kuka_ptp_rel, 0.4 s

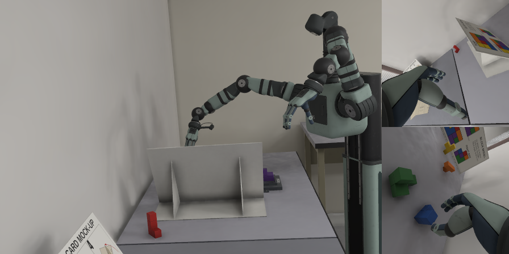R joints 116 46 -6 57 -36 -41 -83, 569 -475 84, 22 -14 -96, 51 86 -1, 41, tips 13 12 104, 20 66 106, 6 66 105, -8 34 55. L joints 160 -2 -54 102 -50 -26 -9, 468 399 341, 0 0 -100, -100 0 0, 81, tips 13 10 103, 18 -89 104, 3 -89 105, -11 -90 102. Torso joints 702. Base. Camera 1295 1764 655, -31 -93 -19, -94 33 -8

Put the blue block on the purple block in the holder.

R: PTP_REL {A1 -2.36, A2 0.54, A3 1.97, A4 -2.31, A5 0.19, A6 -0.65, A7 0.63}
R: GRIP(41.2)
